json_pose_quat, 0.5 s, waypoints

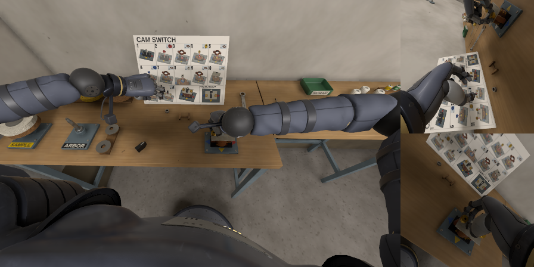R 435 34 941, 0 1 -100, 93 37 0, 2, tips 6 41 120, 26 62 125, 5 54 121, -10 42 56, -22 41 51. L 499 298 1012, 56 10 -82, -40 90 -16, 29, tips 15 -24 125, 24 -68 125, 7 -69 125, -10 -40 66, -21 -39 59. Head 14 56. Camera 120 15 1398, 54 14 -83, 24 -97 0
{"right": {"position": [0.435, 0.034, 0.941], "rotation": [0.002, -0.560, -0.828, -0.003], "gripper": 0.002, "thumb": [0.006, 0.041, 0.120], "index": [0.026, 0.062, 0.125], "middle": [0.005, 0.054, 0.121], "ring": [-0.010, 0.042, 0.056], "little": [-0.022, 0.041, 0.051]}, "left": {"position": [0.499, 0.298, 1.012], "rotation": [0.300, -0.220, 0.928, -0.016], "gripper": 0.029, "thumb": [0.015, -0.024, 0.125], "index": [0.024, -0.068, 0.125], "middle": [0.007, -0.069, 0.125], "ring": [-0.010, -0.040, 0.066], "little": [-0.021, -0.039, 0.059]}, "head": [0.242, 0.978]}

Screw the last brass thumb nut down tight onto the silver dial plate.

{"right": {"position": [0.433, 0.039, 0.947], "rotation": [0.000, -0.493, -0.870, -0.002], "gripper": 0.005, "thumb": [0.006, 0.039, 0.121], "index": [0.026, 0.064, 0.125], "middle": [0.005, 0.056, 0.122], "little": [-0.021, 0.041, 0.051]}, "left": {"position": [0.498, 0.300, 1.012], "rotation": [0.300, -0.221, 0.928, -0.017], "index": [0.023, -0.069, 0.126], "middle": [0.007, -0.069, 0.126]}, "head": [0.240, 0.978]}
